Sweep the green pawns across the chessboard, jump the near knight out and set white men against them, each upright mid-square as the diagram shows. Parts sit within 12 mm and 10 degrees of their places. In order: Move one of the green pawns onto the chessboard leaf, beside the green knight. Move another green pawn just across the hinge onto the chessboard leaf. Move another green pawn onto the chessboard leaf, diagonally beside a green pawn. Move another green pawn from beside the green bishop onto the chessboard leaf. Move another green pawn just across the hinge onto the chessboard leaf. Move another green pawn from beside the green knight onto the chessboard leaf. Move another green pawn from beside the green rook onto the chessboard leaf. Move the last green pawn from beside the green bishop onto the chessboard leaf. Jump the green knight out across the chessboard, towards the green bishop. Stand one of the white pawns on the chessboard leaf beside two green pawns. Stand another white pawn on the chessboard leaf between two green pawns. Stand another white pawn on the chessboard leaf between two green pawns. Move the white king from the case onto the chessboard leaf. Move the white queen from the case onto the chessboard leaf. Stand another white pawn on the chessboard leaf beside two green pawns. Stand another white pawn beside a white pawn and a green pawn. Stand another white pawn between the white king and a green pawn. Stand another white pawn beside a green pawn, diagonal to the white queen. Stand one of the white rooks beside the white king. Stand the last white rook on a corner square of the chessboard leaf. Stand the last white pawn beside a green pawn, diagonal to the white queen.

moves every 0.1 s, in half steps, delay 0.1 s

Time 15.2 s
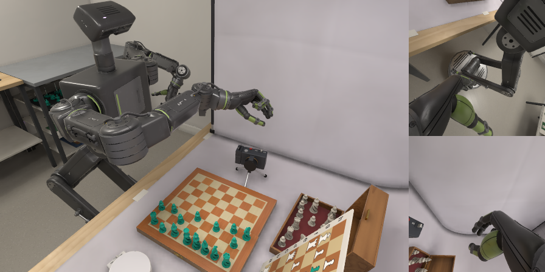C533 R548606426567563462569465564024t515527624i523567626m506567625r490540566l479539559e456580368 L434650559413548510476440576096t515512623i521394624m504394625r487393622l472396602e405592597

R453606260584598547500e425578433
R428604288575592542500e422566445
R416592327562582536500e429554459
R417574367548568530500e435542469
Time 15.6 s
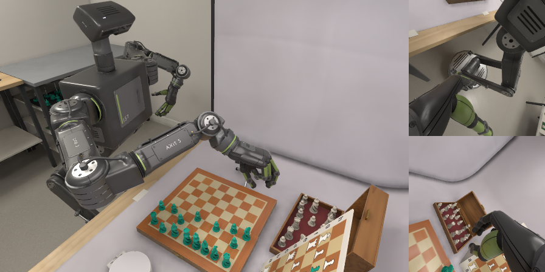C533 R535630378517597482596480483024t515527624i523567626m506567625r490540566l479539559e440597353 L434650559413548510476440576096t515512623i521394624m504394625r487393622l472396602e405592597

R431552407534550523500e450524479
R454530447520530514500e470512488
R479512479
R497502496501502503500
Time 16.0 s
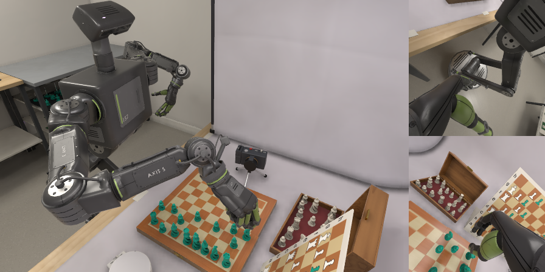C533 R521640362500600502587501451024t515527624i523567626m506567625r490540566l479539559e428603348 L434650559413548510476440576096t515512623i521394624m504394625r487393622l472396602e405592597

R503500499499500502500
R503498499
R500500500
R497510505498498499500
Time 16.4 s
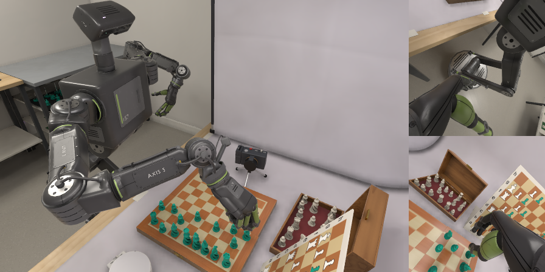C533 R521640361499600502587501450024t515527624i523567626m506567625r490540566l479539559e428603348 L434650559413548510476440576096t515512623i521394624m504394625r487393622l472396602e405591597

R494526513498496499500
R491548514497496501500
R492564512497496501500
R496560509498496499500
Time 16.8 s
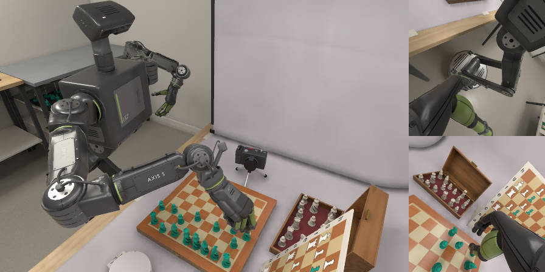C533 R520647364499600500588501452024t515527624i523567626m506567625r490540566l479539559e427606348 L434650559413548510476440576096t515512623i521394624m504394625r487393622l472396602e405591597

R497548505
R499528502
hold
hold
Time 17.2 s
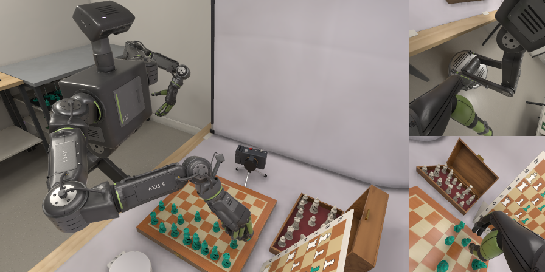C533 R519656365500600499589500454024t515527624i523567626m506567625r490540566l479539559e426610348 L434650559413548510476440576096t515512623i521394624m504394625r487393622l472396602e405591597

R501500498
hold
hold
R500498500
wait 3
R500516500
R498530499
R498538499
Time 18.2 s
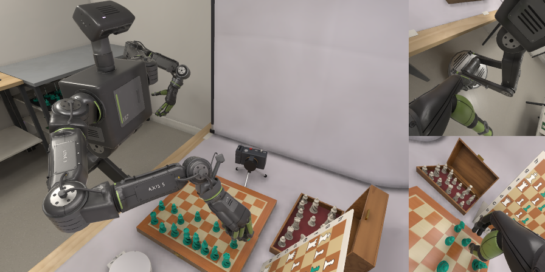C533 R519657365500600499589500454024t515527624i523567626m506567625r490540566l479539559e426611348 L434650559413548510476440576096t515512623i521394624m504394625r487393622l472396602e405591597

R500536500
R500528500
R501520498
R501510498
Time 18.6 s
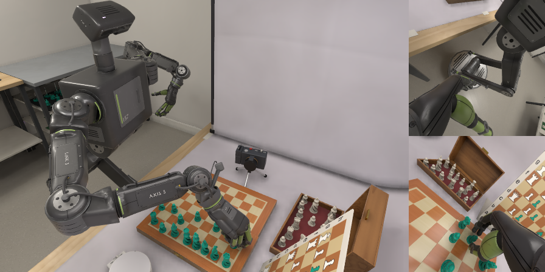C533 R519665365500600499589500454024t515527624i523567626m506567625r490540566l479539559e425614349 L434650559413548510476440576096t515512623i521394624m504394625r487393622l472396602e405591597

R500504500
hold
Rt500505500i500494500m500496500
hold
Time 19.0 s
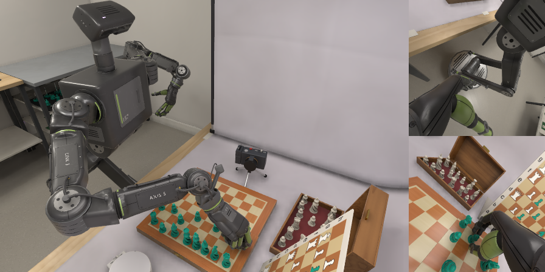C533 R519666365500600499589500454024t515528624i523566626m506567625r490540566l479539559e425614349 L434650559413548510476440576096t515512623i521394624m504394625r487393622l472396602e405591597

Rt500505500i500494500m500496500
Rt500504500i500494500m500496500
Rt500503500i500494500m500496500
Rt500504500i500493499m500495500
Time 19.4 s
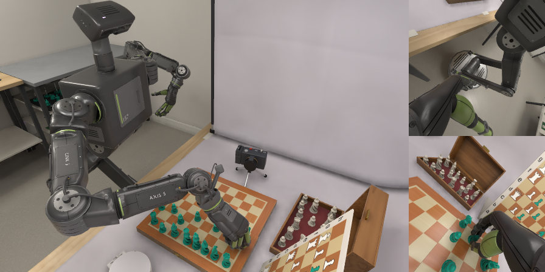C533 R519666365500600499589500454011t515533624i524559626m506561625r490540566l479539559e425614349 L434650559413548510476440576096t515512623i521394624m504394625r487393622l472396602e405591597

Rt500499500i500499499m500495500
Rt501502499i500497499m501500500
Rt501507498i499496499m500499499r500500499l500500499
Rm500500499r500500497l500500497
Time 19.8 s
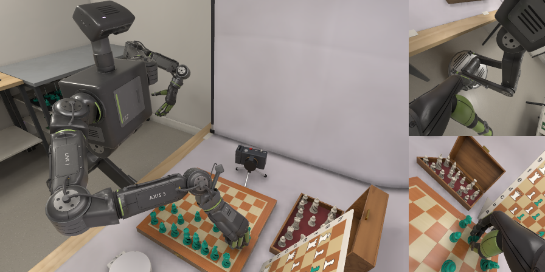C533 R519666365500600499589500454010t515533624i524556626m507559626r490540566l479539559e425614349 L434650559413548510476440576096t515512623i521394624m504394625r487393622l472396602e405591597

R501498498i499497499m500498499
R501488498r500500497l501501497
R500472500r500501497
R501454503i499496499l500501498e503476495
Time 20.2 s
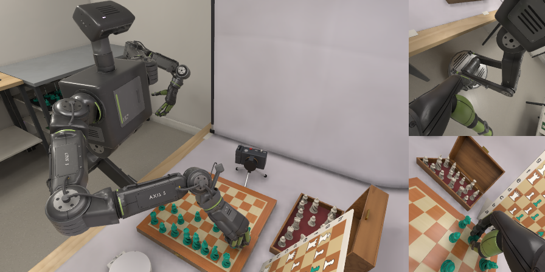C533 R519664365500600499589500454009t514534624i524556626m507559625r490540562l479540556e425614349 L434650559413548510476440576096t515512623i521394624m504394625r487393622l472396602e405591597

R505438504500498500500r500501498
R513428519500492500500
R523430535500484500500r500501499l500500499
R537458553500476500500
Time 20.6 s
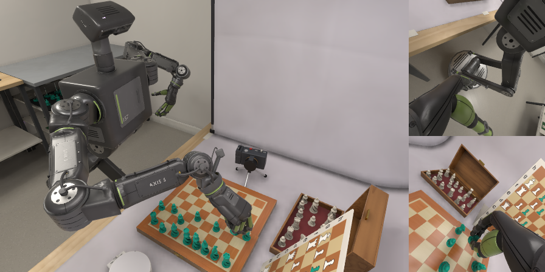C533 R521651368500600499590500457008t514534624i524556626m507559625r490541560l478540554e427609348 L434650559413548510476440576096t515512623i521394624m504394625r487393622l472396602e405592597

R546494562502472501500t502507498r500501499
R541528557502474501500
R530548543500480500500m499497498
R517552524r500500499l501501499e515516511
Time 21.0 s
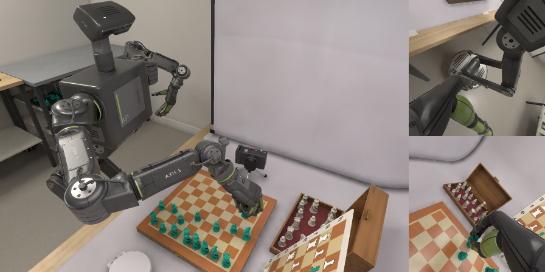C533 R529652380499600500597501475008t515534624i524556626m507559625r490542559l478540554e436609352 L434650559413548510476440576096t515512623i521394624m504394625r487393622l472396602e405592597

R507542508500496500500i499495498
R500524500t501507498
hold
hold
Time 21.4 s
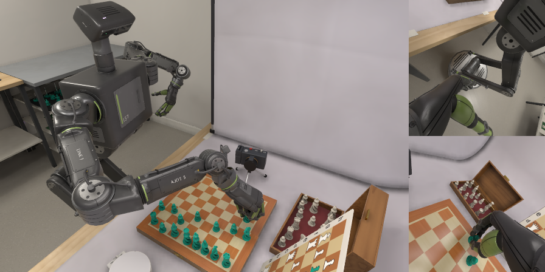C533 R531659382499600500598501478008t515534624i524556626m506559624r490542558l479541553e438612354 L434650559413548510476440576096t515512623i521394624m504394625r487393622l472396602e405592597

hold
R501510498501500498500
R501524498
R501528498
